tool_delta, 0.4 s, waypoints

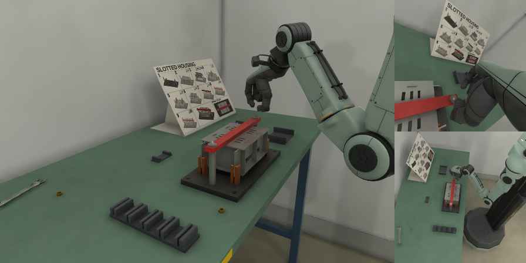R 189 239 885, -2 100 5, -29 -5 96, 16, tips 22 31 128, 23 81 131, 8 52 89, -13 48 80. Base. Camera 390, -1 33 94, 100 2 0

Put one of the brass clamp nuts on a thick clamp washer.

R640480516501501482493t500503500i501493500m500500500r500500500 B500500500
